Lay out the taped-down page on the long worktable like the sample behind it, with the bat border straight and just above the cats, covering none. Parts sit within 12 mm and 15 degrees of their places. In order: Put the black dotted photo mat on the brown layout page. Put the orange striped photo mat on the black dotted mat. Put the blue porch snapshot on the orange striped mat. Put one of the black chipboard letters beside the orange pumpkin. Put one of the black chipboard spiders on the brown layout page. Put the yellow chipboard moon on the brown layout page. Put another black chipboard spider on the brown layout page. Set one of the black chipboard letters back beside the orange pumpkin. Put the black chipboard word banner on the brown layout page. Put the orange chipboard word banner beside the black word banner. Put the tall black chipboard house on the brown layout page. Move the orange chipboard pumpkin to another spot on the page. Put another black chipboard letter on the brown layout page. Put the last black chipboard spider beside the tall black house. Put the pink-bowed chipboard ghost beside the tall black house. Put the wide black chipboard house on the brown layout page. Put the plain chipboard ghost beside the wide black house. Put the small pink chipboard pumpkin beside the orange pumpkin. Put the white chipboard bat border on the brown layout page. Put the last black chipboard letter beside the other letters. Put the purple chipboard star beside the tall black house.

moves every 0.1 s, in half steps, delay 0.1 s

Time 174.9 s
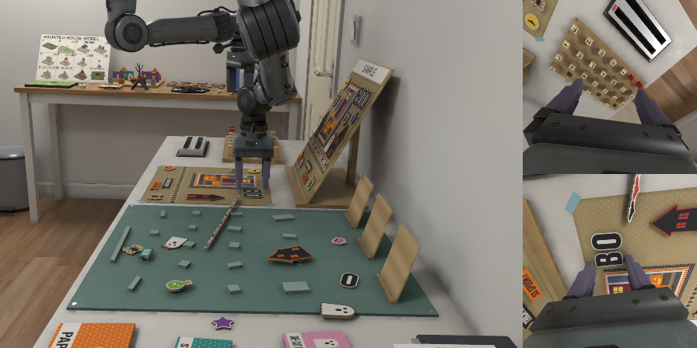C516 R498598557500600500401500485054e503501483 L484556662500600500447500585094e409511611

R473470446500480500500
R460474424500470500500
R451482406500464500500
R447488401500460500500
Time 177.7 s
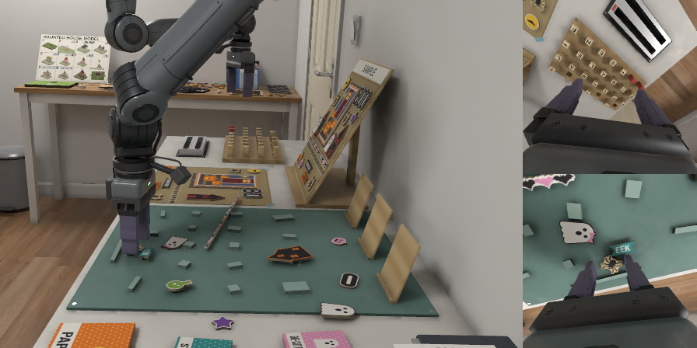C516 R448599464500600500493500400051e503477444 L484556662500600500447500585094e409511611

R500508500
R502502501
hold
R500500500500500500483
hold
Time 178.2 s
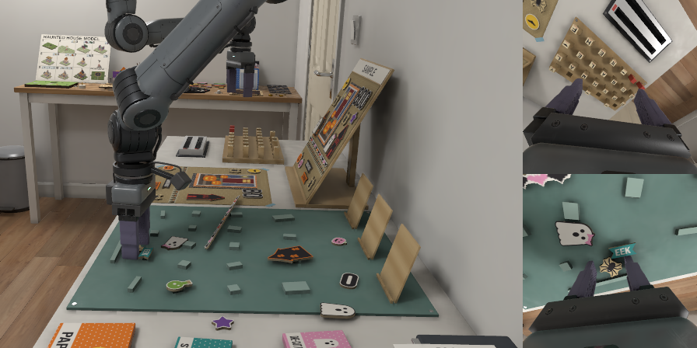C516 R448600464500600500493500400051e502478444 L484556662500600500447500585094e409511611

hold
hold
hold
hold
R500494500
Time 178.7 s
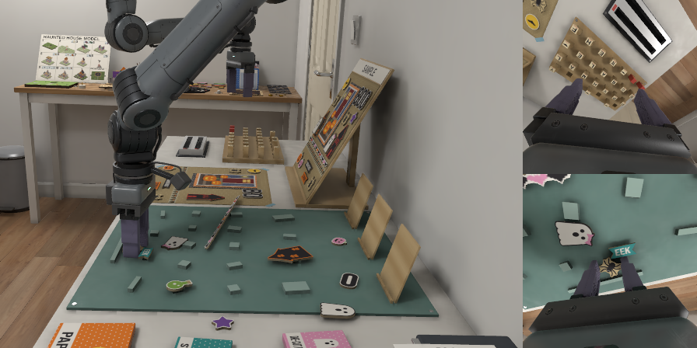C516 R448600463500600500493500400039e502478444 L484556662500600500447500585094e409511611

R500484500
R500474500
R500464500
R501468498
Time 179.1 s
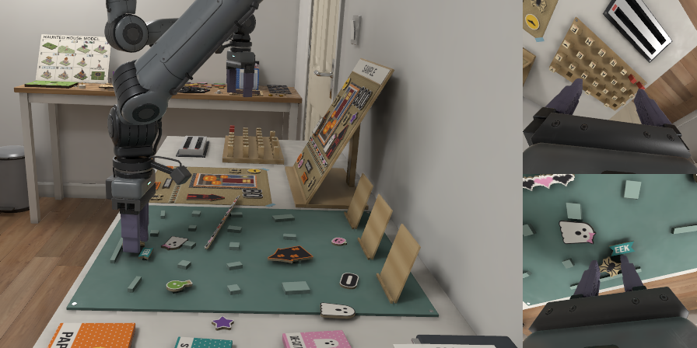C516 R448597464500600500493500400039e503476443 L484556662500600500447500585094e409511611

hold
R499498502
hold
hold
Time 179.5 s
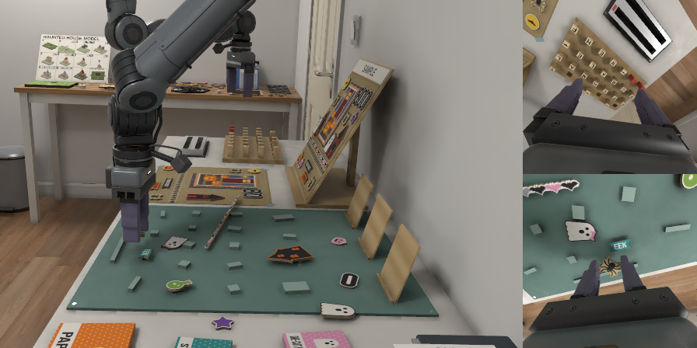C516 R448592464500600500493500400039e504473442 L484556662500600500447500585094e409511611

hold
R505496512500510500500
R512490530500524500500
R523490556500542500500
